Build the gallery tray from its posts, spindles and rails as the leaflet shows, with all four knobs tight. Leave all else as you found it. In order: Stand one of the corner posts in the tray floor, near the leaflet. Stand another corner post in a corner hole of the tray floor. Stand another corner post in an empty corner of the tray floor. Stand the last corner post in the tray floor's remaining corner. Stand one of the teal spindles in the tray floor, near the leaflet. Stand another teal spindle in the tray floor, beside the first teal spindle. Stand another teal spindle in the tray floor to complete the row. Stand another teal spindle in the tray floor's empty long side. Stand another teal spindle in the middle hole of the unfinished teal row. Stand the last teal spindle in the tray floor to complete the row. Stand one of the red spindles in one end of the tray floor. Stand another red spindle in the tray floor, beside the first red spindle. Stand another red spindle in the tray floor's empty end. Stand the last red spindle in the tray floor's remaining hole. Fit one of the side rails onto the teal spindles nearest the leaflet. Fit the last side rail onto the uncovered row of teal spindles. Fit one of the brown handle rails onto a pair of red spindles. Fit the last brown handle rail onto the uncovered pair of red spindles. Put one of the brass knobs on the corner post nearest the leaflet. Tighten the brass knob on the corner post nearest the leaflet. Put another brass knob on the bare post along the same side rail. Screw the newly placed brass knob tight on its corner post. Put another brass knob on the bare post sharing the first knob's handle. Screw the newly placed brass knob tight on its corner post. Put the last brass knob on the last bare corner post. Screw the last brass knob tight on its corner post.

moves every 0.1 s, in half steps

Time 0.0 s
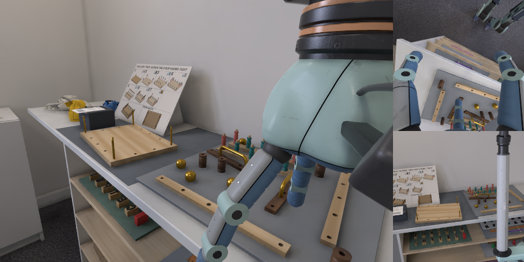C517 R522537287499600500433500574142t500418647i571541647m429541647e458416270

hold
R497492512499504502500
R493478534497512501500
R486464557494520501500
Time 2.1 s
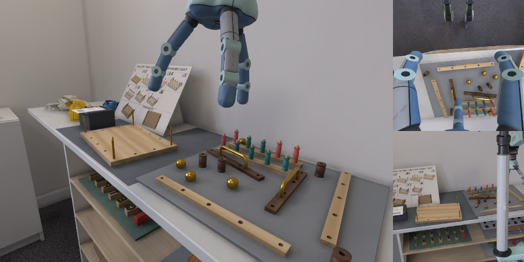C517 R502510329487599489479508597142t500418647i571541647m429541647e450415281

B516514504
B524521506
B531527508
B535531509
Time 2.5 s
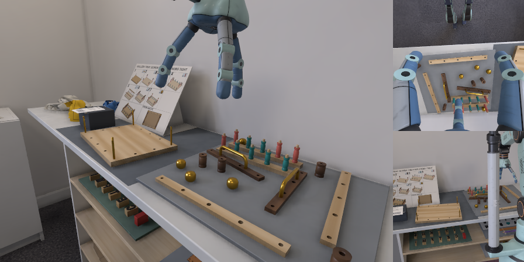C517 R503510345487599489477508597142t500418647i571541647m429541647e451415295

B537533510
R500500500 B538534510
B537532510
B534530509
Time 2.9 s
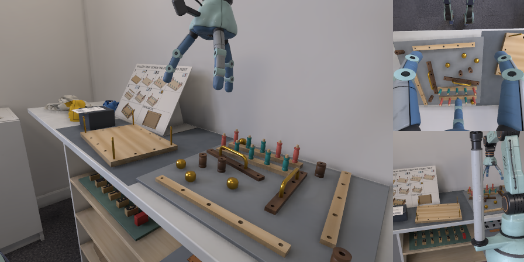C517 R503510370488599488474508596142t500418647i571541647m429541647e452415317

B529526508
B523520506
B516514505
B508507503
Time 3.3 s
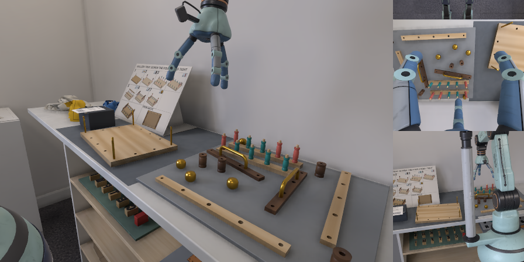C517 R502510383488599488472509596142t500418647i571541647m429541647e453415332

hold
hold
hold
hold
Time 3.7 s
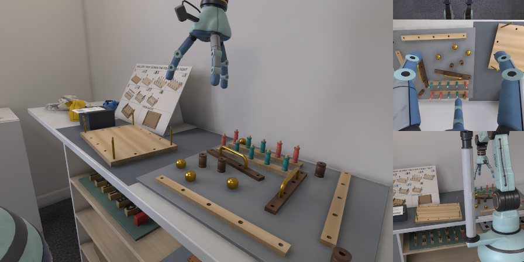C517 R502510383488599488472508596142t500418647i571541647m429541647e453415332

hold
hold
hold
R517500487
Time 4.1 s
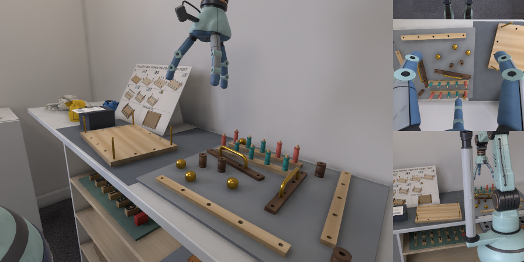C517 R502510383488599488472508596142t500418647i571541647m429541647e453415333

R539502475
R559504461499498502500
R571504450
R576504446497498501500
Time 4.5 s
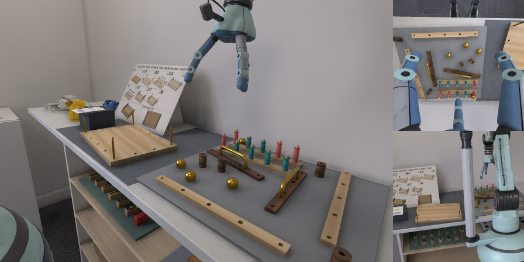C517 R514511375487598488471508595142t500418647i571541647m429541647e458416332

R577504449497496501500
R568504455
R554504463497498501500
R538502472
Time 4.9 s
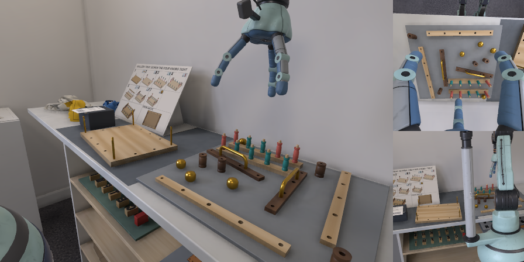C517 R529512364486598486469509595142t500418647i571541647m429541647e466420331

R525502482
R512500491
hold
hold
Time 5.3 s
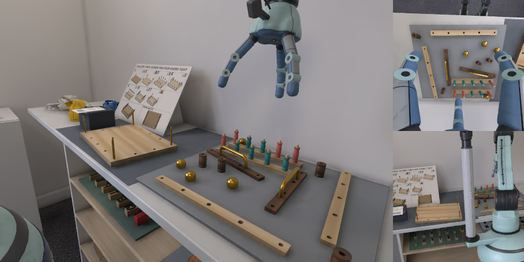C517 R532512362486598486469509595142t500418647i571541647m429541647e468421331

hold
hold
R485516512501502498500t500512500i490494500m510494500
R470532529505504496500
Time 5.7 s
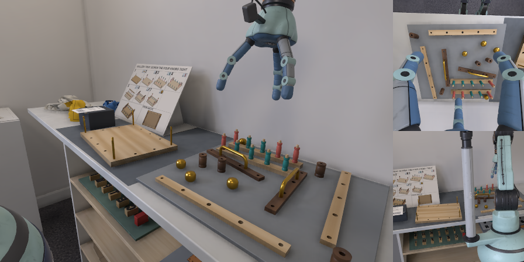C517 R531513363486598486470509595142t500420647i569540647m431540647e467421331

R459544543506504494500t500511500i491495500m509495500
R450552551507506493500t500507499i491495499m509495499
R445558555510508492500t500506500i491495500m509495500
R444562557510508492500t500505500i491495500m509495500
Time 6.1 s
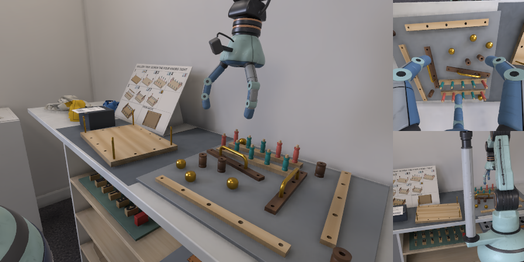C517 R519526376492599492475506597111t500435647i554531647m446531647e463420334

R445562555510506492500t500506500i490494500m510494500
R447564552508506491500t500507500i490494500m510494500
R452570548507506493500t500508500i490494500m510494500
R457574544508506495500t500508500i490494500m510494500
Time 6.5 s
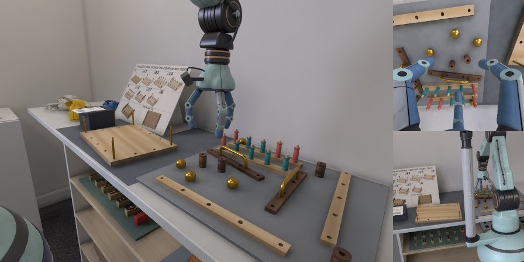C517 R509539386498600497479503598091t500442647i545526647m455526647e461421340

R469572530507504497500t500508500i490494500m510494500
R482562517505502496500t500508500i490494500m510494500
R492548509t500508500i489494500m511494500
R496530502t500511500i489494500m511494500
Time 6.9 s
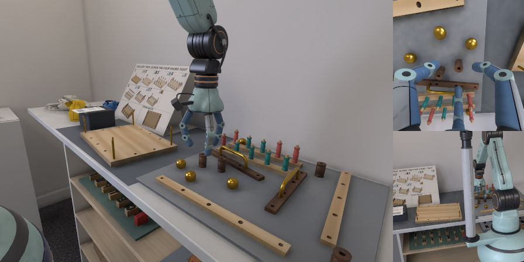C517 R504554391500600500482500598064t500453647i532518647m468518647e464426346

R500514500t500512500i495497500m505497500
Rt500512500i496498500m504498500
Rt500512500
Rt500502499i494496498m506496498
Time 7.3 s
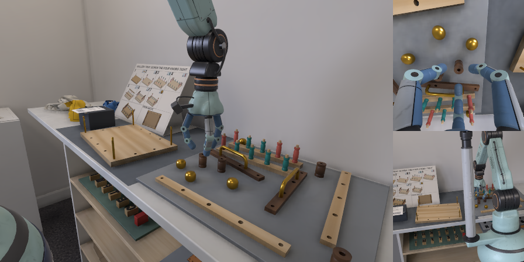C517 R504555391500600500481500598046t500467647i526515647m474515647e464427347

Rt500504500i499499500m501499500
Rt500503499i496498499m504498499
Rt500508498i493496497m507496497
Rt500502500i501501500m499501500
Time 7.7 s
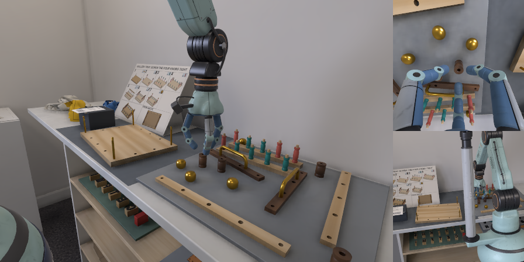C517 R504555391500600500481500598034t500472645i521512645m479512645e464427347

R500504500
R498516499
R498528499499502502500
R498530499
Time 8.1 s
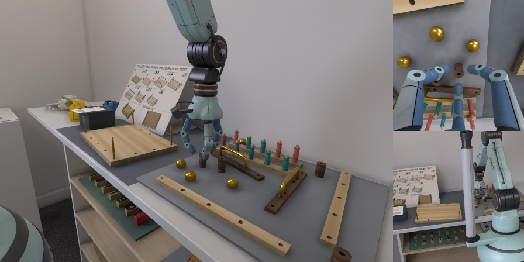C517 R504559390499600499482500598042t500471646i525514646m475514646e466428348

R500522500500500500500
R500512500
hold
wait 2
Rt500505500i497498500m503498500
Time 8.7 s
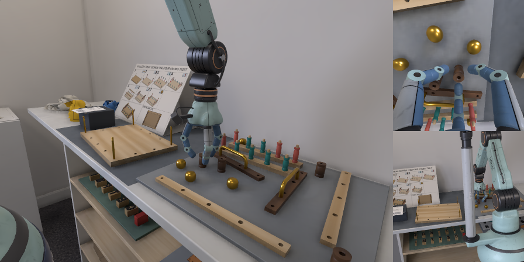C517 R504561390500600500482500598042t500471646i525514646m475514646e467430350

hold
Ri496498500m504498500
Rt500505500i496498500m504498500
Rt500505500
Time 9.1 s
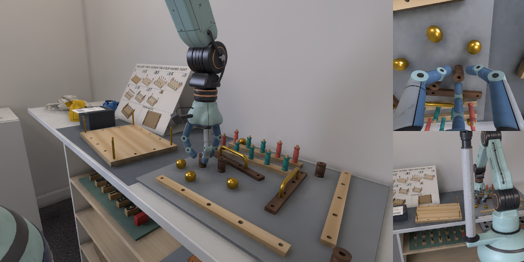C517 R504561390500600500482500598034t500476646i522513646m478513646e467430350

Ri496498500m504498500
Rt500505500i496498500m504498500
Rt500505500i496498500m504498500
Ri496498500m504498500
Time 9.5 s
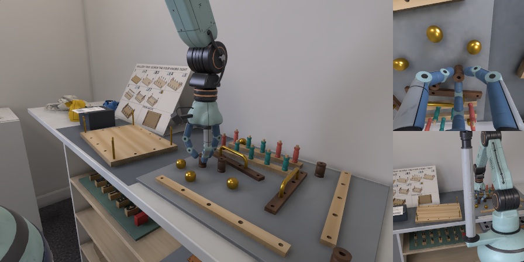C517 R504561390500600500482500598022t500482646i517510646m483510646e467430350

Rt500505500i496498500m504498500
Rt500501500i500499500m500499500
Rt500504498i495497497m505497497
Rt500508495i490494494m510494494
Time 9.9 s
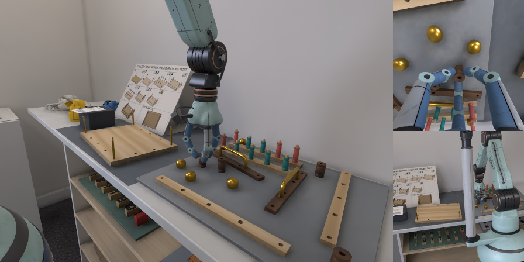C517 R504561390500600500482500598019t500484647i516509647m484509647e467430350

Rt500511494i486492492m514492492
Rt500510495i487493493m513493493
Rt500509496
R500498500
R500496500
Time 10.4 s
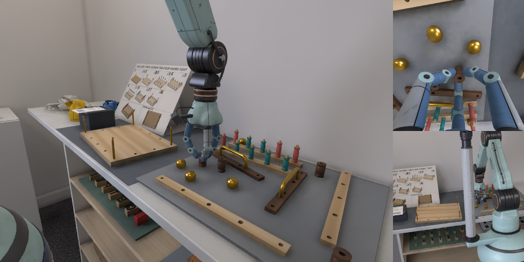C517 R504561390500600500482500598017t500486646i515509646m485508646e467430350

R500486500
R500472500
R500466500
R500472500
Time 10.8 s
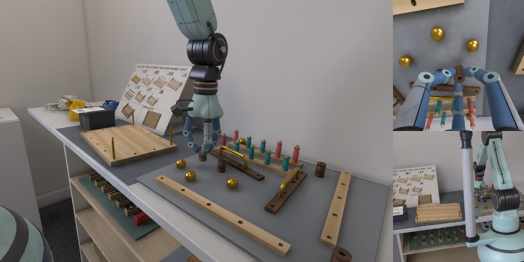C517 R504556390500600500482500598017t500486646i515509646m485508646e465427347

R500482500
hold
R500498500
hold
hold
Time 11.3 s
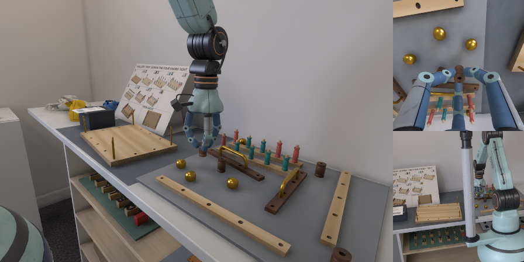C517 R504553390500600500482500598017t500486646i515509646m485508646e464426346

R490482508
R477464519
R454462537
R434474558
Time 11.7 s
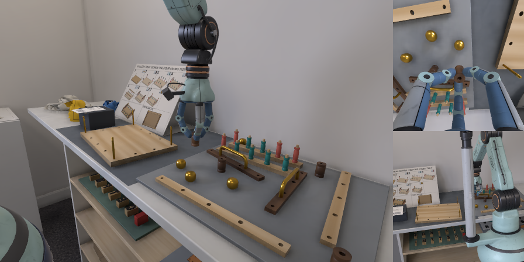C517 R499548395500600500482500598017t500486646i515509646m485508646e459423346

R424484566
R421490567m513495494
R421492567
R422490569
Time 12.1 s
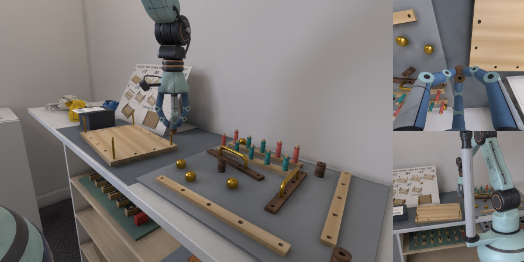C517 R480545412500600499482501598017t500486646i515509646m485509646e452424351

R423490572
R427492572
R429492576
R433490578
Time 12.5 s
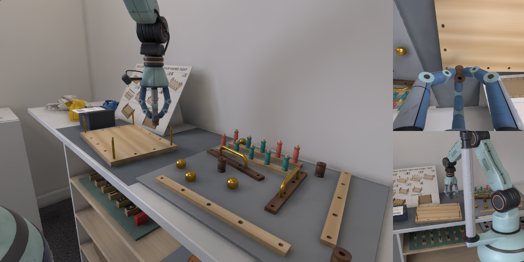C517 R464543428500600499482501598017t500486646i515509646m485509646e446427359

R436490580
R437492583
R441492584
R444490587
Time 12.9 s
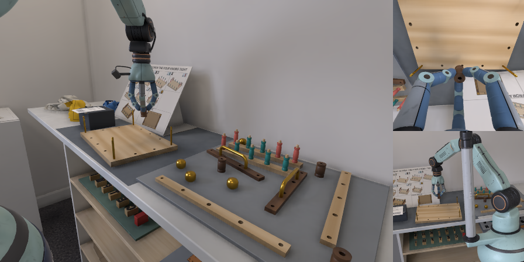C517 R452541444500600499482501598017t500486646i515509646m485509646e441435369

R445490588
R447492590
R449492591
R450492589
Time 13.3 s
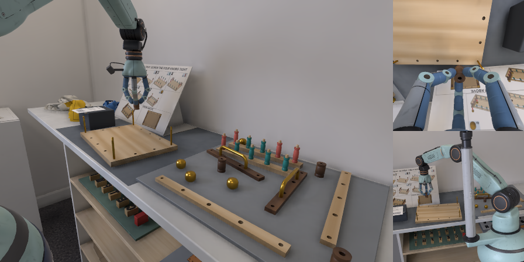C517 R439539466500600499482501598017t500486646i515509646m485509646e435448381

R455496580
R464504565
R476512542
R490518520
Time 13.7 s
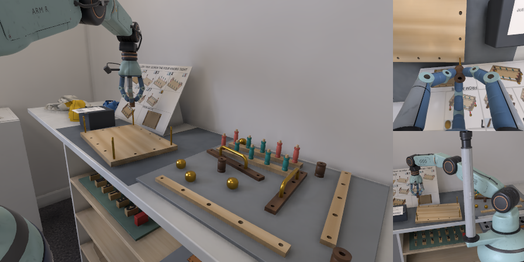C517 R432540478500600499482501598016t500486646i515509646m485509646e430468391

R497514508
hold
hold
hold
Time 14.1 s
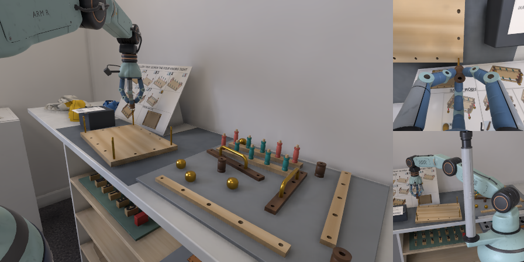C517 R432541479500600499482501598016t500486646i515509646m485509646e429470392

Ri486494493
hold
hold
R501506498
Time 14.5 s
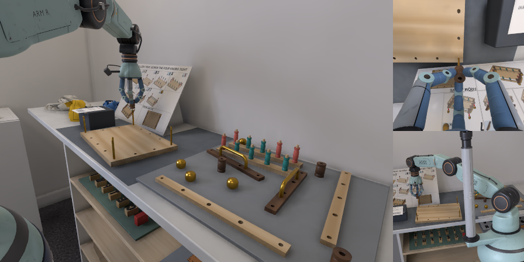C517 R432542478500600499482501598016t500486646i515509646m485509646e429470392

R501514498
R501516498
R501518498
R502524501
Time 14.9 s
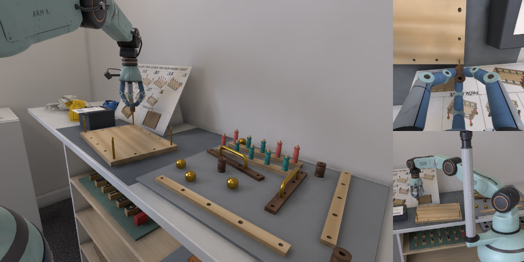C517 R432545478500600499482501598016t500486646i515509646m485509646e430470392

R502530501
R500536500
R500538500
R500542500
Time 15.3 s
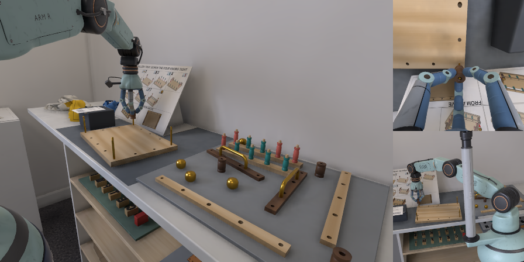C517 R432553478500600499482501598016t500486646i515509646m485509646e430472393

R500542500
R500534500
R500522500
R500510500
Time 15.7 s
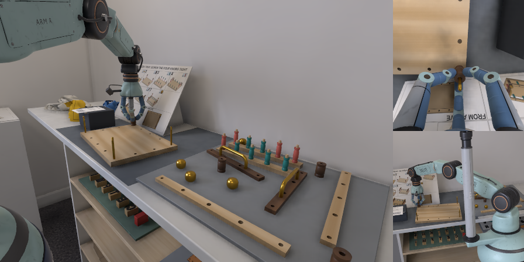C517 R432560478500600499482501598016t500486646i515509646m485509646e430475394

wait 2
Rt500506497i489496495m510495495
Rt500502499i496499499m503498499
Rt500499500i501500500m499501500
Rt500497500i503502500m497502500
Rt500495500i504502500m496503500
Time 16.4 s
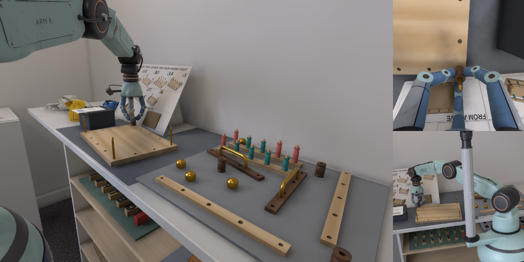C517 R432560478500600499482501598021t500484646i517510646m483510646e430475394

Rt500496500i503502500m497502500
R500498500t500495500m499501500
R500498500m499500500
R500494500t500497501
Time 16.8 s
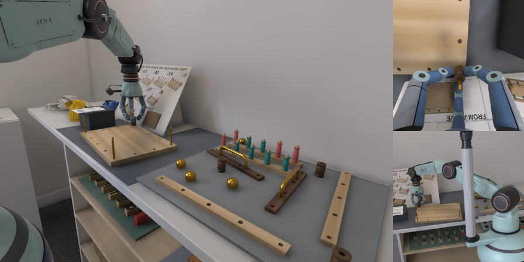C517 R432560478500600499482501598028t500479646i519511646m481511646e430475394

R500474500m499500501
R500448500
R503422495t500499500i501500501
R511408486500498500500
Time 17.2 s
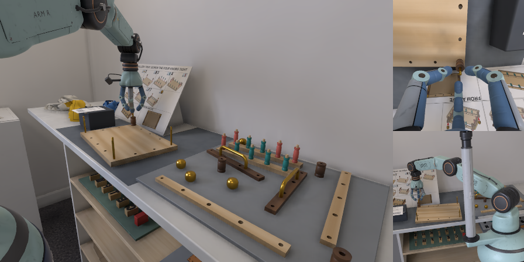C517 R433547477500600500482500598030t500477647i520512646m480512647e430470392

R532420463500496500500
R553448441500494500500
R566478428499492502500
R572500422497492501500
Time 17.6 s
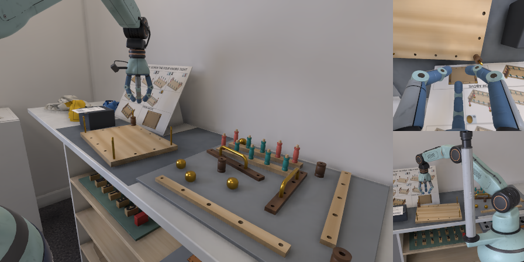C517 R445537464499600500477500597031t500476647i521512647m480512647e436450382

R572512422498492499500
R570514421500492500500
R570514421500492500500
R572514422498492499500
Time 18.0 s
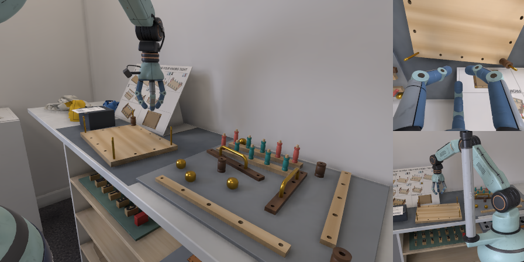C517 R460540447499600500471499596031t500476647i521512647m480512647e443438372

R572514422498492499500
R571514424498492499500
R572512422498492499500
R572512422498492499500
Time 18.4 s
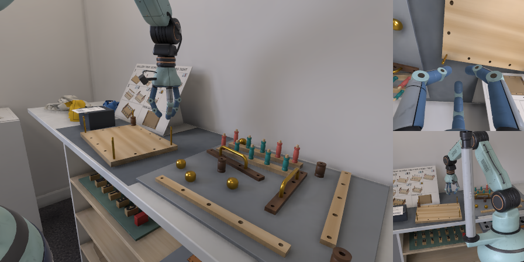C517 R474543432500600500466500594031t500476647i521512647m480512647e450431362

R572514422498490499500
R571514424498490499500
R569514423498492499500
R570514421500492500500
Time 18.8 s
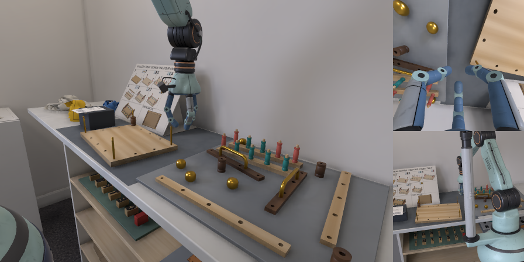C517 R491546412499600500459500591031t500476647i521512647m480512647e456428355

R572514422500492500500
R572512422498492499500
R572514422498492499500
R570514425498492499500
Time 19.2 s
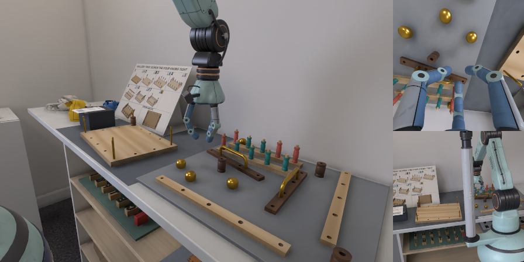C517 R505549397499600500454499589031t500476647i521512647m480512647e463427348

R561516432498494499500
R549520443498494499500
R533522466
R517522484
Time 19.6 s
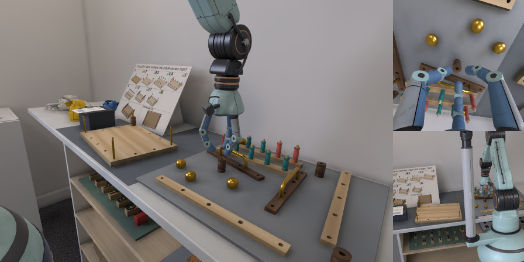C517 R516554385499600500450500587031t500476647i521511647m480512647e469428344

R506514494
hold
R500500500
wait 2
R500516500
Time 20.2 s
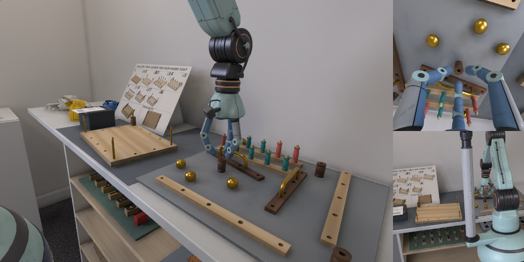C517 R517555384499600499450500587031t500476647i521511647m480512647e470429345

R500530500
R500530500
R500522500
hold
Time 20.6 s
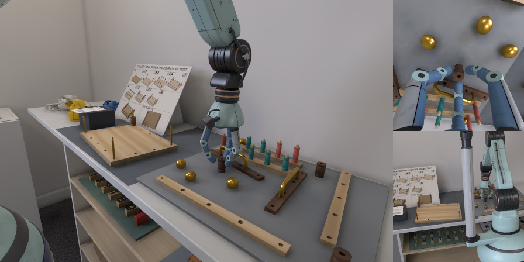C517 R517561384499600499450500587031t500476647i521511647m480512647e472432347

R500502500
hold
hold
Rt500505500i495497500m505497500
hold
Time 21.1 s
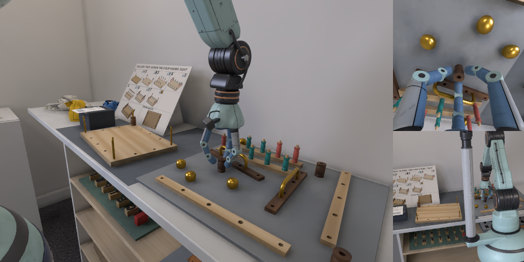C517 R517561384499600499450500587027t500479647i519510647m482511647e473432347

Rt500505500i495497500m505497500
Rt500505500i494497499m505497499
Rt500505500i494497500m505497500
Rt500501500i498499499m502499499
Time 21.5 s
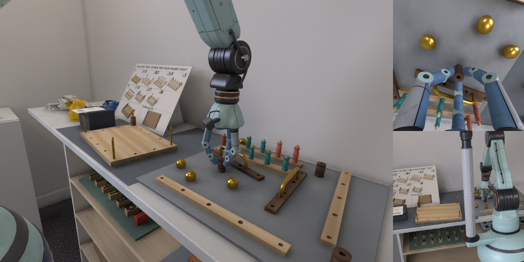C517 R517561384499600499450500587019t500483647i515509648m485509647e473432347

Rt500504497i493496496m507496496
Rt500508496i488493493m512493493
Rt500511494i485492491m514492491
Rm513492492
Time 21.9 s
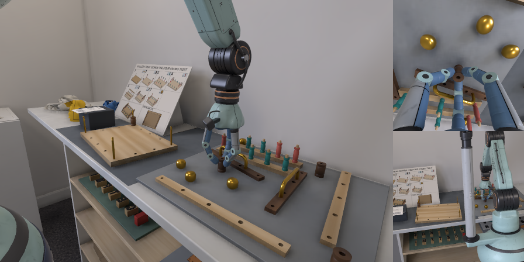C517 R517561384499600499450500587016t500483646i514507646m487508646e473432347

Rt500510495i486493492m513492493
hold
hold
R500496500
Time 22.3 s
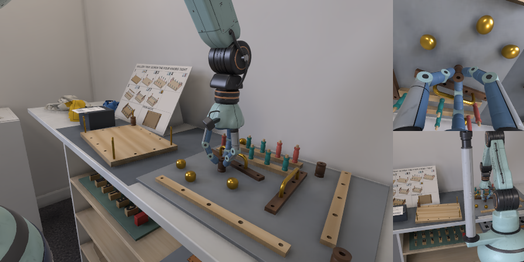C517 R517561384499600499450500587016t500483646i514508646m486508646e473432347

R500486500
R500472500
R500466500
R500472500
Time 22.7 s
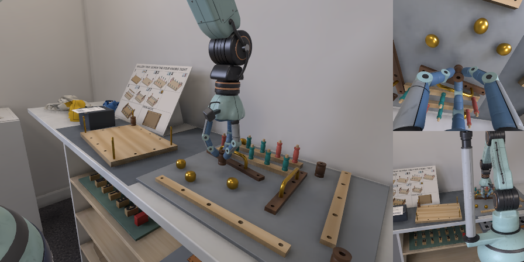C517 R516555384500600499450500587016t500483646i514508646m486508646e470429345

R500482500
hold
hold
R500500500
hold
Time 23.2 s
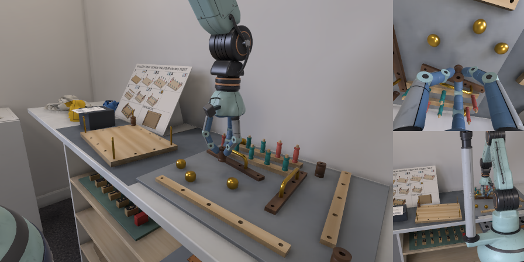C517 R517554384499600499450500587016t500483646i514508646m486508646e470428344

R493494507
R481482519500504500500
R465474535500508500500
R449472553500514500500
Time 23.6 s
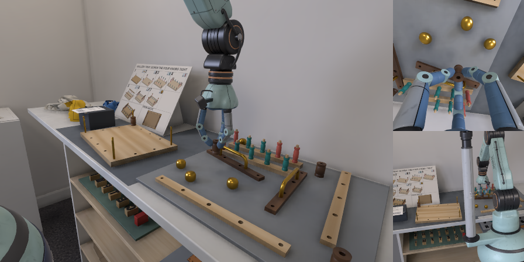C517 R511549390500600499454500589016t500483646i514508646m486508646e466427345

R437474564500516500500
R432474568500518500500
R432474568502518501500
R433476567502518501500
